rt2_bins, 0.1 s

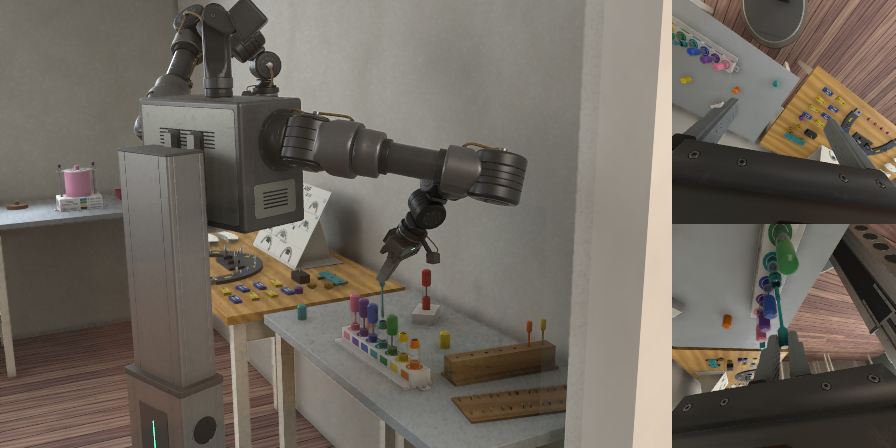R 330 -237 217, -8 54 -84, -99 -16 0, 12. L 331 159 501, 0 0 -100, 0 100 0, 110. Base. Camera -1039 -1374 734, 71 67 -21, 68 -73 -2

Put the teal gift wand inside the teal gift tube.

0 128 128 119 128 128 128 233 128 128 128 128 128 128 0 128 128 128
